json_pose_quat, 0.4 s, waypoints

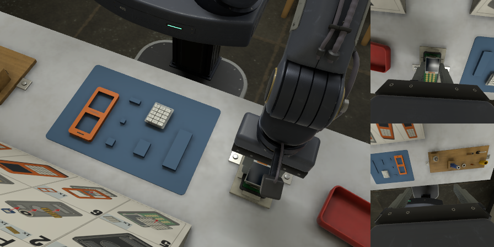R 427 -163 1075, 0 0 -100, 0 -100 0, 110. L 468 351 836, 1 0 -100, 1 -100 0, 35. Camera 735 313 1386, -47 -18 -87, -40 91 3
{"right": {"position": [0.427, -0.163, 1.075], "rotation": [0.000, 1.000, 0.000, -0.001], "gripper": 0.110}, "left": {"position": [0.468, 0.351, 0.836], "rotation": [0.002, 1.000, 0.006, 0.003], "gripper": 0.035}}

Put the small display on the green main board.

{"right": {"position": [0.426, -0.163, 1.075]}, "left": {"position": [0.469, 0.353, 0.830], "rotation": [0.052, 0.998, 0.006, 0.027], "gripper": 0.030}}
